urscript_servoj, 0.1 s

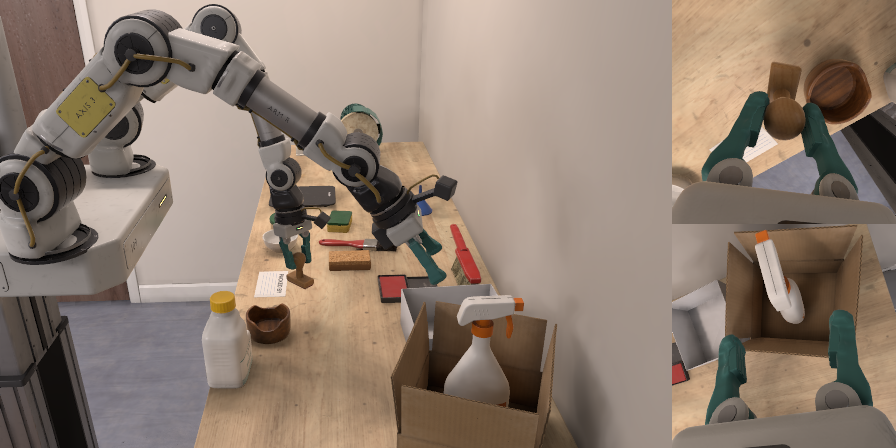R joints 7 39 1 87 1 18 -1, 645 -240 345, 59 -5 -81, -10 -99 -2, 72. L joints 12 46 14 119 -15 9 -38, 419 145 150, 12 -13 -98, -77 -64 -1, 26. Torso joints 877. Camera 496 -1027 768, 1 91 -41, 100 -2 -2
servoj([0.1278, 0.6779, 0.0240, 1.5109, 0.0164, 0.3216, -0.0204]) # right
rq_move(0) # right
servoj([0.2180, 0.8094, 0.2502, 2.0798, -0.2647, 0.1602, -0.6706]) # left
rq_move(164) # left
set_torso([0.877])

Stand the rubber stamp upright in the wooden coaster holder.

servoj([0.0762, 0.7633, 0.2088, 2.2156, -0.2438, 0.0559, -0.6025]) # left
rq_move(184) # left
